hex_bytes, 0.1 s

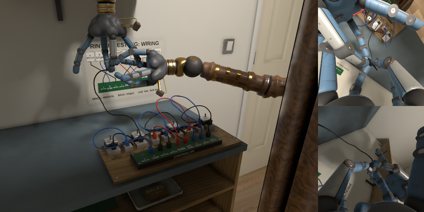R -147 182 824, -99 0 -16, 0 -100 0, 24, tips 0 -21 179, 146 0 157, 0 22 178, -146 0 157. L -177 173 815, -1 100 1, 46 1 -89, 6, tips 0 12 179, 116 0 176, 0 -13 178, -116 0 176. Base. Camera 451, 0 37 93, 100 -1 0

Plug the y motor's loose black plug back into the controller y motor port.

7FA7F9837800800800E10800800800800800800800800800800800800800800800800800800FFF800800800800800800800800800800800800800800800
